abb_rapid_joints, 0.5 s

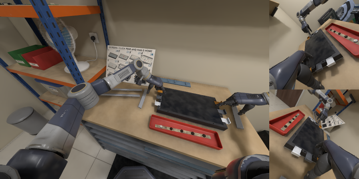R joints 84 83 -72 46 117 -100 -96, 404 -561 77, 13 8 -99, 47 87 13, 70, tips 15 -11 123, 15 104 124, 6 44 74, -10 40 66, -21 39 59. L joints -6 85 -77 40 115 -69 -66, 548 -168 82, 4 -17 -99, 23 96 -15, 70, tips 15 11 123, 15 -104 124, 6 -44 75, -10 -40 66, -22 -39 59. Torso joints 495. Base. Camera 117 -6 516, 73 -2 -68, -3 -100 0
T_ROB_R: MoveAbsJ [83.6,82.6,-71.9,46.4,117.2,-100.0,-95.5], vmax, fine, tool0;
T_ROB_R: g_MoveTo 69.9;
T_ROB_R: Set_thumb [14.7,-10.9,123.4];
T_ROB_R: Set_index [15.1,104.4,124.0];
T_ROB_R: Set_middle [6.0,43.6,74.3];
T_ROB_R: Set_ring [-9.8,40.3,65.9];
T_ROB_R: Set_little [-21.1,38.9,59.3];
T_ROB_L: MoveAbsJ [-5.9,85.4,-76.5,39.8,115.3,-68.6,-65.7], vmax, fine, tool0;
T_ROB_L: g_MoveTo 69.6;
T_ROB_L: Set_thumb [14.9,10.8,123.4];
T_ROB_L: Set_index [15.2,-103.9,124.2];
T_ROB_L: Set_middle [5.9,-43.7,74.6];
T_ROB_L: Set_ring [-9.6,-40.4,65.7];
T_ROB_L: Set_little [-21.6,-39.2,59.5];
Set_torso [495.5];
Set_base [0.0,0.0,0.0];

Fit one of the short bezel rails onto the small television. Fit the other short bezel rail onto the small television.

T_ROB_R: MoveAbsJ [82.8,85.1,-73.8,45.8,113.6,-99.5,-94.4], vmax, fine, tool0;
T_ROB_R: g_MoveTo 33.9;
T_ROB_R: Set_thumb [15.4,14.1,109.7];
T_ROB_R: Set_index [15.6,77.6,108.8];
T_ROB_R: Set_middle [6.0,43.6,74.2];
T_ROB_R: Set_ring [-9.9,40.2,65.7];
T_ROB_R: Set_little [-21.5,38.9,58.6];
T_ROB_L: MoveAbsJ [-2.7,87.9,-80.8,43.1,114.6,-72.8,-64.7], vmax, fine, tool0;
T_ROB_L: g_MoveTo 31.6;
T_ROB_L: Set_thumb [16.1,-15.3,109.0];
T_ROB_L: Set_index [15.8,-76.6,107.6];
T_ROB_L: Set_middle [5.9,-43.7,74.5];
T_ROB_L: Set_ring [-9.6,-40.5,65.3];
T_ROB_L: Set_little [-21.4,-39.2,59.5];
Set_torso [494.4];
Set_base [0.1,0.0,0.0];
